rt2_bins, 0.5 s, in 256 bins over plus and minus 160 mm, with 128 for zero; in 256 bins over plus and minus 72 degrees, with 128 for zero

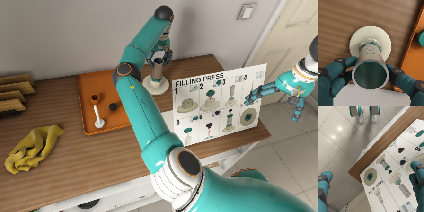R 368 42 298, 0 0 -100, 0 100 0, 126, tips 0 -75 146, 12 74 147, -12 74 147. L 533 504 145, -1 1 -100, -79 61 1, 40, tips 0 29 145, 12 -29 146, -12 -27 146. Base. Camera -133 254 772, 57 18 -80, 42 -90 9

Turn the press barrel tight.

0 128 128 128 128 128 128 0 128 128 128 128 128 128 128 128 128 130 127 128 127 128 43 205 128 128 128 128 128 128 128 128 128 128 128 128
